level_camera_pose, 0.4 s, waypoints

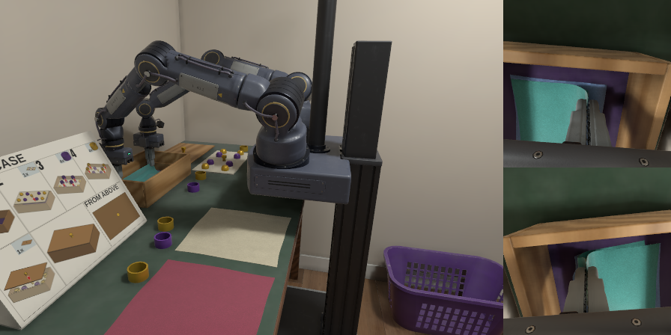R -404 411 1271, 0 100 0, 97 0 -25, 2. L -454 412 1054, 0 100 0, -97 0 24, 2. Base. Camera 464, 1 32 95, 100 -2 0
R399603568500600500597500475002 L387603514500600500403500524002 B500500500

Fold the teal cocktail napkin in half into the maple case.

R406594566501600500597499475000 L393594512500600500403500524000
